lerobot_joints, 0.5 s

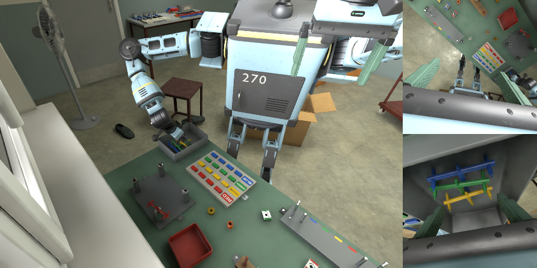R joints 87 77 -124 119 93 -59 65, 176 -346 805, -44 25 -86, -52 -86 1, 99. L joints 134 16 -82 66 -67 115 -122, 474 98 1338, -1 0 -100, 0 -100 0, 110. Torso joints 493. Base. Camera 921 -23 1509, -74 -22 -64, -29 96 1
{"right_j1.pos": 87.4, "right_j2.pos": 76.7, "right_j3.pos": -123.8, "right_j4.pos": 118.7, "right_j5.pos": 93.1, "right_j6.pos": -59.2, "right_j7.pos": 65.3, "right_grip.pos": 90, "left_j1.pos": 133.5, "left_j2.pos": 15.8, "left_j3.pos": -81.9, "left_j4.pos": 66.5, "left_j5.pos": -67.4, "left_j6.pos": 115.5, "left_j7.pos": -122.0, "left_grip.pos": 100, "t1.pos": 493.5, "forward.pos": 0.0, "left.pos": 0.0, "turn_left.pos": 0.0}

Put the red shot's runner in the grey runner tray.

{"right_j1.pos": 94.0, "right_j2.pos": 80.8, "right_j3.pos": -117.4, "right_j4.pos": 123.4, "right_j5.pos": 97.1, "right_j6.pos": -70.0, "right_j7.pos": 67.0, "right_grip.pos": 90, "left_j1.pos": 133.5, "left_j2.pos": 15.8, "left_j3.pos": -82.0, "left_j4.pos": 66.3, "left_j5.pos": -67.5, "left_j6.pos": 115.5, "left_j7.pos": -122.1, "left_grip.pos": 100, "t1.pos": 493.5, "forward.pos": 0.1, "left.pos": -0.1, "turn_left.pos": 0.0}
